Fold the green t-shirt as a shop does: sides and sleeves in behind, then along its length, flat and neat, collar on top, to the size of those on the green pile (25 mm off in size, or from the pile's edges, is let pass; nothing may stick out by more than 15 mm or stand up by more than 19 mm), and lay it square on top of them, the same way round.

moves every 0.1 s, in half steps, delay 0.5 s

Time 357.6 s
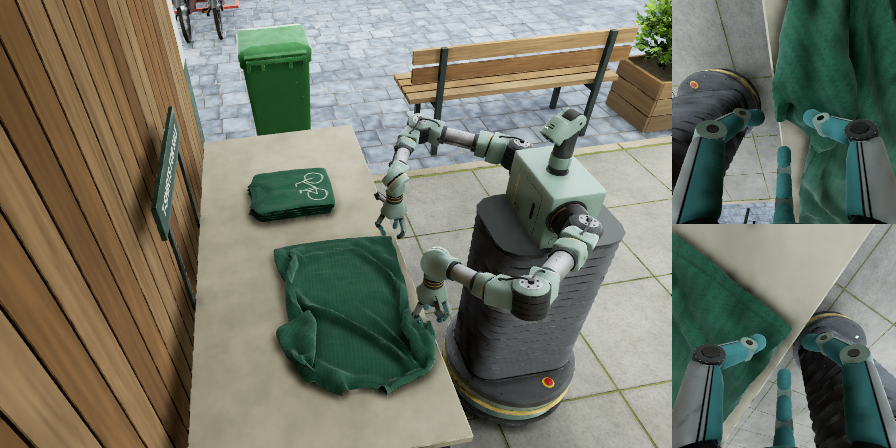C541 R542818602499600500599501517048t500468647i528516647m472516647e570745666 L562817500500600500418500443052t500534646i529483647m470483646e612742454

R502522500500500502500 L502524498
R502518500 L502520498
R502512498 L502514500
hold
hold
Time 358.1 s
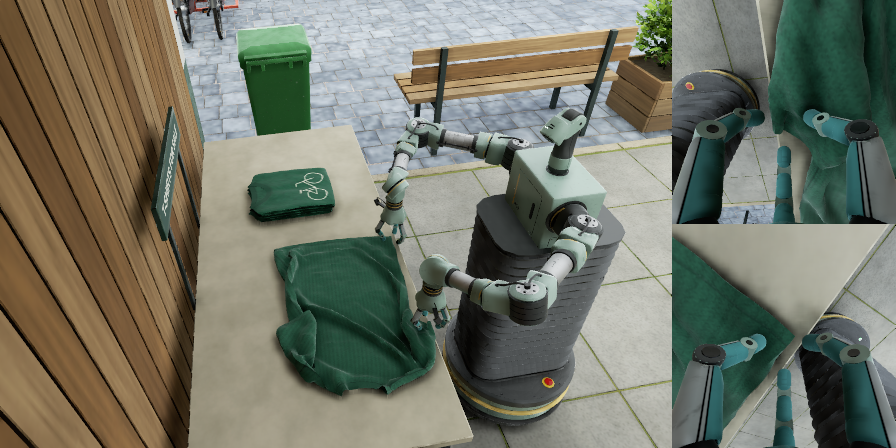C541 R541824602499600500599501517048t500468647i528516647m472516647e570749665 L561824500499600500418499443052t500534646i529483647m470483646e612746454

Rt500501500i499499500m501499500 Lt500498500i498501500m502501500
Rt500504499i495497499m505497499 Lt500495499i493504498m506503499
Rt500508498i490494497m510494497 Lt500498500i499501500m502501500
Rt500511497i486492495m513492495 Lt500494499i493505498m507504498
Rt500500501i501500501m499500501 L504500500t500490498i488507496m512507496
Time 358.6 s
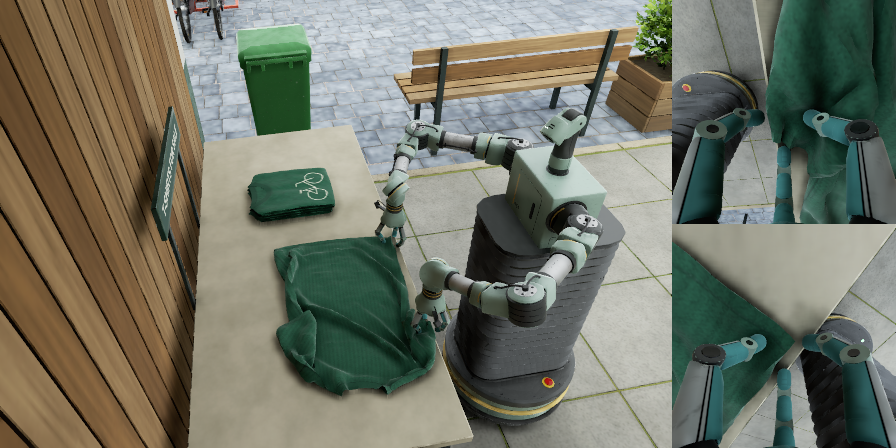C541 R541827602498600500599502517048t500468647i528516647m472516647e569751665 L561827500498600499418498443051t500534646i529483647m470483646e611748454

Rt500500501i500500501m500500501 Lt500483494i479512490m520512491
Rt500503500i497498500m503498500 Lt500479491i475514486m524514487
Rt500506498i491495496m509495496 Lt500485494i484509491m516509491
Ri492495497m508496497 Lt500496500i496502500m504502500
Rt500505499i495497498m505497498 Lt500500502i499499502m501499502
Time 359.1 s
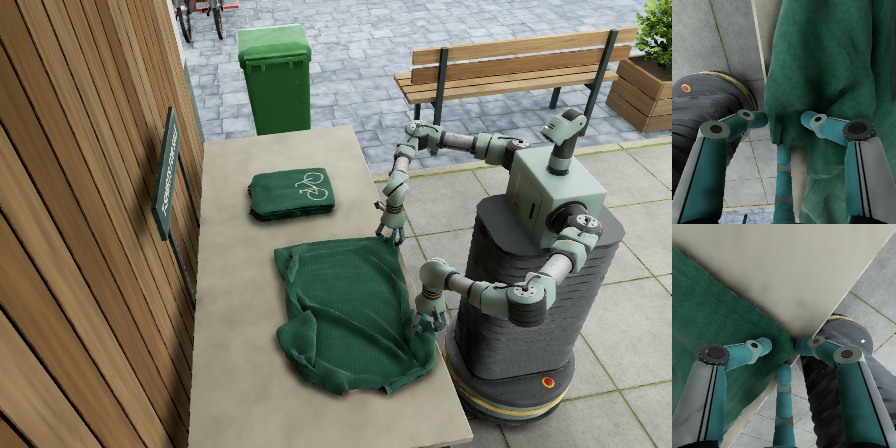C541 R541827601498600500599502517026t500477644i517510643m483510643e569751665 L561827500498600499418498443040t500529646i524487646m476486645e611748454

Ri496498499m504498499 Lt500503503i502498504m498498503
Ri498499500m502499500 Lt500508504i508494505m493495505
Rt500500501i501500502m499500502 Lt500511505i513492506m489493506
Rt500499501i503501502m497501502 Lt500510503m490494504
Ri503502502m497502502 Lt500509503
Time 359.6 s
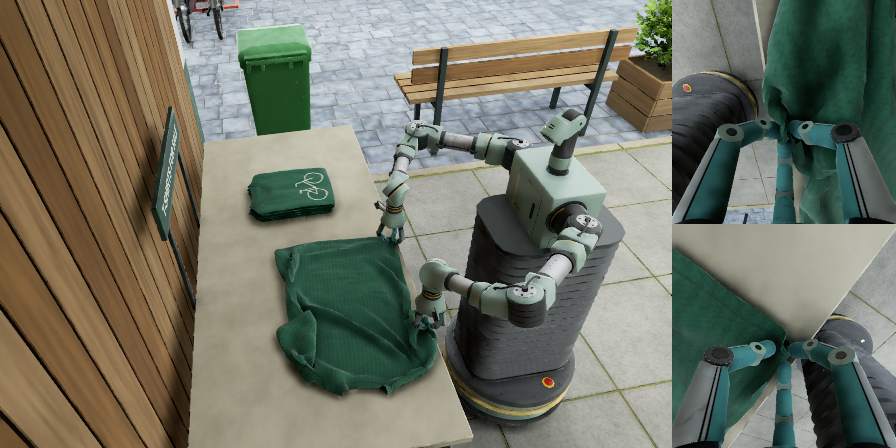C541 R541828601498600500599502517016t500481644i512507642m487508642e569751665 L561828499499600499418498443004t500513641i507497639m491496640e611749454

Rt500499501i503502502m497502502 Lt500508502m497498501
Rt500498501i503502502
Rm498501501 Lt500503501
Ri502501501m498501501 Lt500494498i491505496m508505496
Rt500497502i503502501m497502501 Lt500486495i482510491m518510491
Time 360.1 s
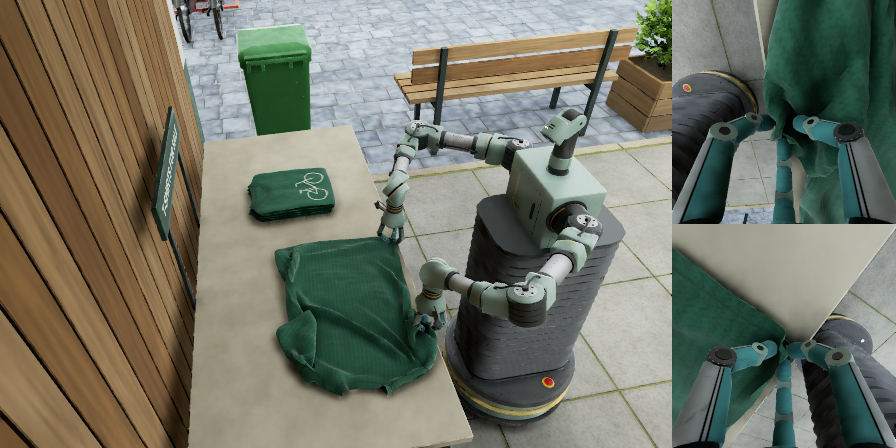C541 R541827601498600500599502517014t500482644i512507644m488507643e569751665 L562827500499600499418498443028t500521645i519489646m481489646e611748454

Ri503502501m496502501 Lt500480491i476514485m524514485
Rt500496502 Lt500486494i483510490m517510490
Rt500497501i501500500m499500500 Lt500493498i491505496m509505496
R502500502t500502499i494496498m506496498 Lt500494498i493504497m508504497
Rt500508497i488493494m512493494 Lt500495498i493503497m507503497
Rt500513494i482490490m518490490 Lt500497499i496502499m505502499
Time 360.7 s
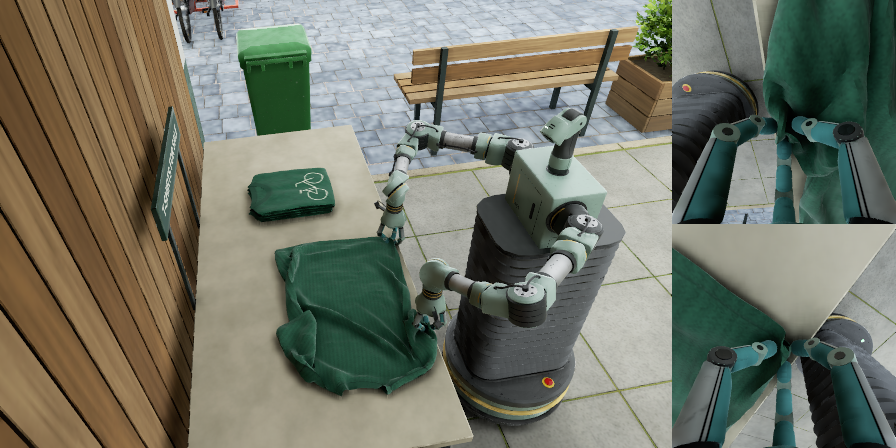C541 R541827601498600500599502517021t500482645i516509646m484510646e569751665 L561827499499600499418498443009t500515643i509494641m490494641e611748454

Rt500514493i483490489m517490489 Lt500496499i495502499
Rt500513493i484491489m516491490 Lt500493498i492504496m509504496
Rt500515492i483490487m517490488 Lt500490496i488506493m512506493
Rt500518490i480488484m520489485 Lt500485492i482510487m519510487
Rt500518489i481487484m521488484 Lt500482490i479512484m521512484
Rt500518489i481487484 Lt500481488i477513481m523513481
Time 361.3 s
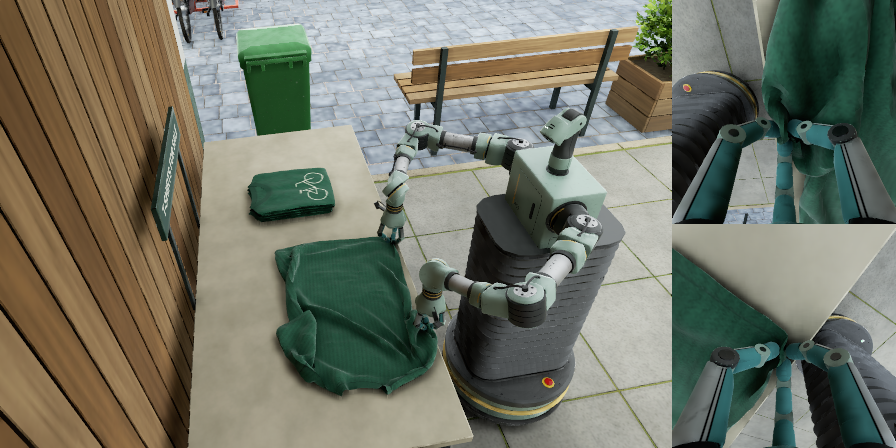C541 R541828601498600500599502517004t500488643i508504642m492505642e569751665 L561827499499600499418498443004t500512643i508497641m492496642e611749454

Ri480487484m522488483 Lt500480488i476514481m524514481
Rt500519489 L502496500
Ri480487483
Lm524514480
Rt500519488i480486482m523487482 Lt500480487i475514480
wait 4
